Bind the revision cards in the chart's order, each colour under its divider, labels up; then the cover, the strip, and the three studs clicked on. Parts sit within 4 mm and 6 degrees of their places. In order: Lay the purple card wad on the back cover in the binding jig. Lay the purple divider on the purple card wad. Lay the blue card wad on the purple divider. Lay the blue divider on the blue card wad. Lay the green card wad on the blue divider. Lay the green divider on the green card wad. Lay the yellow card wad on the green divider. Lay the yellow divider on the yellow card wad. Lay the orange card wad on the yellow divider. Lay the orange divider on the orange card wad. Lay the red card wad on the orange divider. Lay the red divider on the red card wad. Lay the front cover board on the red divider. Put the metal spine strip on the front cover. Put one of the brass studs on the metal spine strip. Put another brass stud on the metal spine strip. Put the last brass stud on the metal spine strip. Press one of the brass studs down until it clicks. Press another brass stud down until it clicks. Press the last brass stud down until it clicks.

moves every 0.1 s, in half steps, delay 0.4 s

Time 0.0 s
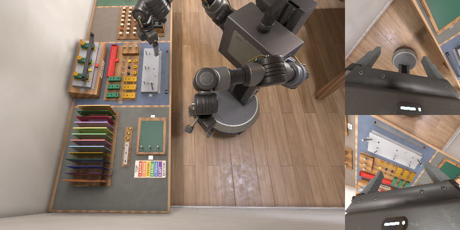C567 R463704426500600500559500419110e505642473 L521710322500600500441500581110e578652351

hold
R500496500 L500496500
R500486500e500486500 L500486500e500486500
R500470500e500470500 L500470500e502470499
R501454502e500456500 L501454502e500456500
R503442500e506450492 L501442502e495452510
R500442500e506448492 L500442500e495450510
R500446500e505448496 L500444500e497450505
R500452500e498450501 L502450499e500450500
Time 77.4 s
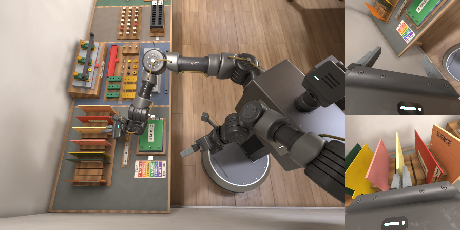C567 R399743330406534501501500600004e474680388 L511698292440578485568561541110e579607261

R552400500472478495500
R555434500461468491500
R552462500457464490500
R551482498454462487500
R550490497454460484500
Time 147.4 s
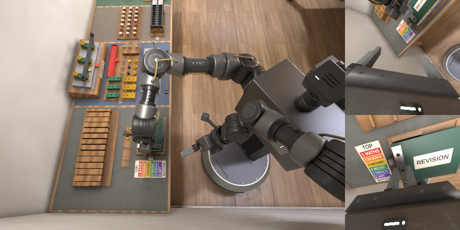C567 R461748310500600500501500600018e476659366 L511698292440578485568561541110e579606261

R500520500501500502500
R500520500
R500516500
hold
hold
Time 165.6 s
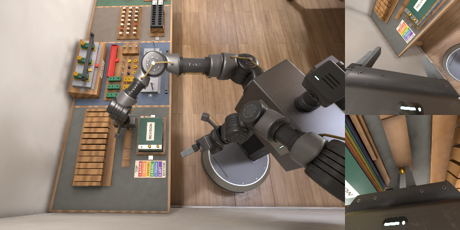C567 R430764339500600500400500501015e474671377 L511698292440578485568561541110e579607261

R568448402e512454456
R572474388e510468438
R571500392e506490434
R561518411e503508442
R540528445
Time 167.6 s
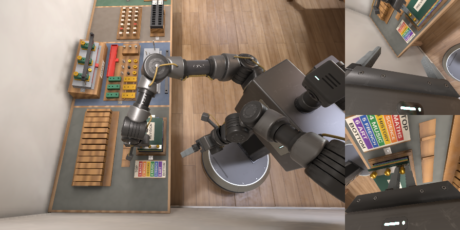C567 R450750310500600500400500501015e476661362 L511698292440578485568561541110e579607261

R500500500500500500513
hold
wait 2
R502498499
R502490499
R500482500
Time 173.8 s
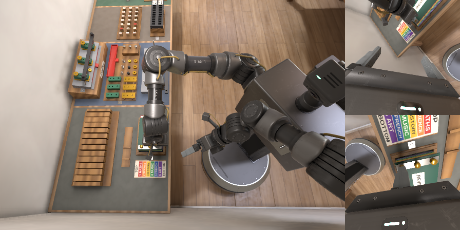C567 R471748309499600499400499501000e477656366 L512697292439578485568561541110e579606261

R500508503503500497540
R500472503503500497540
R501432510502502499540
R501404538500508500540e517438551
R503408574500516500540e524428580
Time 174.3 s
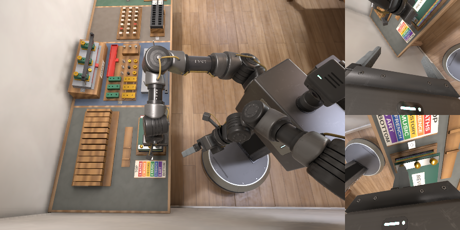C567 R471748310499600500400499501000e477656366 L511698292440578485568561541110e579607261

R500432592500522500540e524442593
R498456586499522498540e519464587
R498474565500516500540e512486566
R498484541502510499527e507494542
R500492518
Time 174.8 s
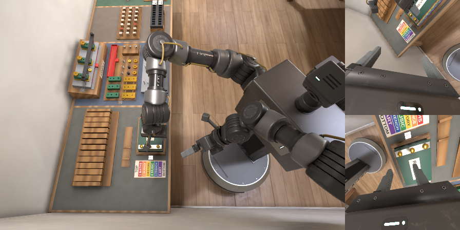C567 R471731321499600500401499510068e481643379 L511697292439578485568561541110e579607261

hold
hold
R500502500
hold
hold
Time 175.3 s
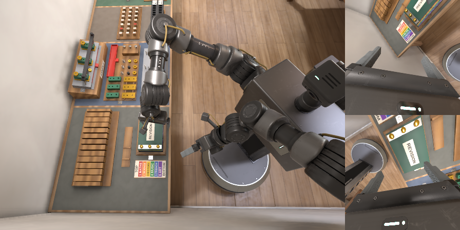C567 R471727330500600500402500518109e483641388 L511698292440578485568561541110e579606261

hold
hold
hold
hold
hold
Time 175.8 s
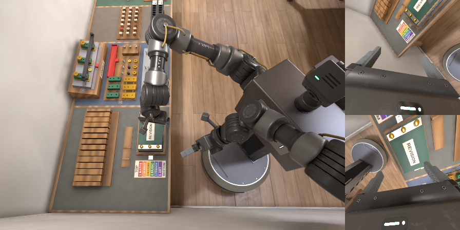C567 R471727330500600500402500518109e483642388 L511698292440578485568561541110e579606261

hold
hold
hold
hold
hold
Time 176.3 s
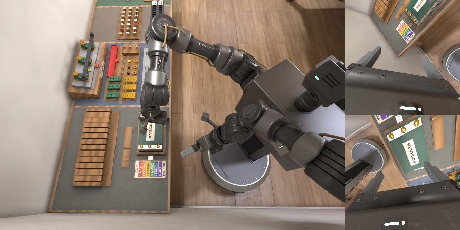C567 R471727330500600500402500518109e483642388 L511698292440578485568561541110e579606261

done
